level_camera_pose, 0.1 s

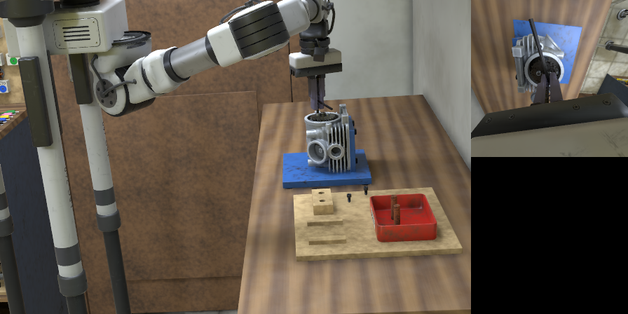R 151 488 1756, 0 100 0, -97 0 -25, 4. Base. Camera 657, -3 32 95, 100 8 0
R538622689500600500403500475004 B500500500

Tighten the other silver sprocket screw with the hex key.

R538621689500600500410500456000
